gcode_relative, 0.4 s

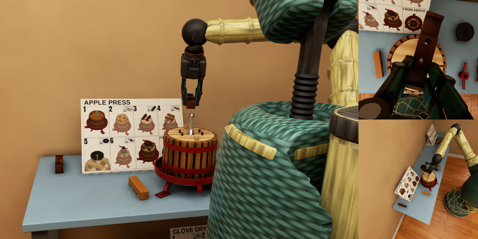R 632 -160 335, 24 -16 -96, -53 -85 1, 29. Camera -387 574 591, 80 -54 -26, -55 -83 5

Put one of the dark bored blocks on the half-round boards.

G91 G1 X-18.1 Y32.3 Z-54.3 A-0.1 B-0.3 C10.8 S0.0
